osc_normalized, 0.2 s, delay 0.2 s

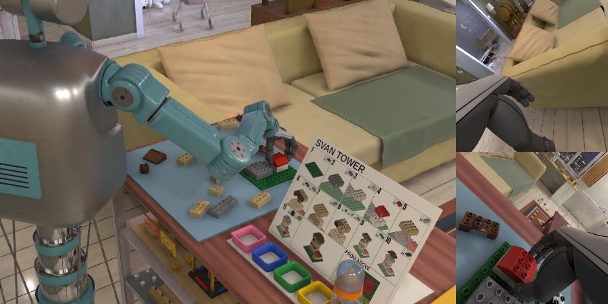R 470 -542 852, -1 0 -100, 78 -63 0, 48, tips 15 15 124, 21 78 125, 4 78 125. L 625 161 947, 0 0 -100, -100 0 0, 73, tips 15 -3 124, 21 -91 125, 4 -91 125. Base. Camera -1199 -839 1852, 83 23 -50, 27 -96 1

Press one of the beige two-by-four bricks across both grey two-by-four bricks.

[-0.019, 0.057, 0.101, 0.001, 0.000, 0.042, -0.20, 0.000, 0.000, 0.000, 0.000, 0.000, 0.000, 0.000, 0.000, 0.000, 0.000, 0.000, 0.000, 0.000, 0.000, 0.000, -0.53, 0.000, 0.000, 0.000, 0.000, 0.000, 0.000, 0.000, 0.000, 0.000, 0.000, 0.000, 0.000]
